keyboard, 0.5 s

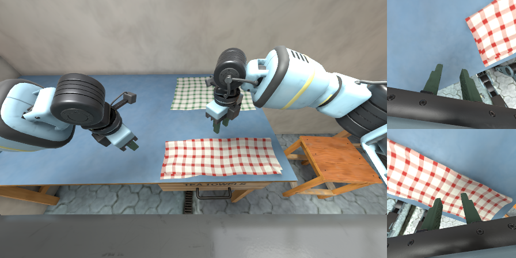R 98 356 294, 6 100 1, 75 -5 65, 36. L -206 356 225, -1 98 19, 76 13 -64, 35. Base. Head 0 52. Camera 1304, 0 78 62, 100 0 0

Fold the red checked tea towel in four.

R> a71 f17 w3 k3 e16 j1 L> d24 f17 s20 q16 l4 z3
